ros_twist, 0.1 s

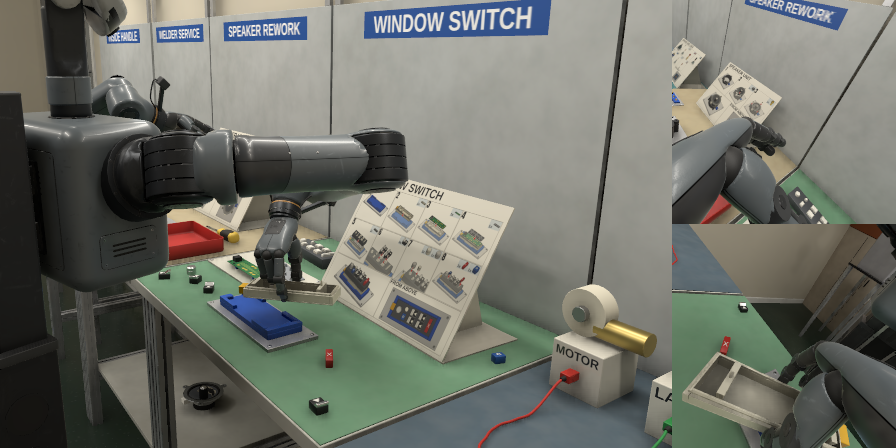R 364 -164 86, 5 -14 -99, -97 -25 -1, 33, tips 17 11 124, 26 77 125, 6 45 64, -14 43 57. L 518 223 315, 57 -63 -53, -74 -68 2, 96, tips 17 13 122, 29 -106 123, 6 -107 125, -18 -107 121. Base. Camera -463 -955 521, 75 61 -26, 63 -77 2

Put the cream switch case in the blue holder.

right_twist: {linear: {x: -0.010, y: 0.116, z: -0.014}, angular: {x: 0.04, y: -0.09, z: -1.03}}
right_gripper: {position: 0.018}
right_thumb: {thumb_x: 0.000, thumb_y: 0.000, thumb_z: 0.000}
right_index: {index_x: 0.000, index_y: 0.000, index_z: 0.000}
right_middle: {middle_x: 0.000, middle_y: 0.000, middle_z: 0.000}
right_ring: {ring_x: 0.000, ring_y: 0.000, ring_z: 0.000}
left_twist: {linear: {x: 0.000, y: 0.000, z: 0.000}, angular: {x: 0.00, y: 0.00, z: 0.00}}
left_gripper: {position: 0.096}
left_thumb: {thumb_x: 0.000, thumb_y: 0.000, thumb_z: 0.000}
left_index: {index_x: 0.000, index_y: 0.000, index_z: 0.000}
left_middle: {middle_x: 0.000, middle_y: 0.000, middle_z: 0.000}
left_ring: {ring_x: 0.000, ring_y: 0.000, ring_z: 0.000}
cmd_vel: {linear: {x: 0.000, y: 0.000}, angular: {z: 0.00}}
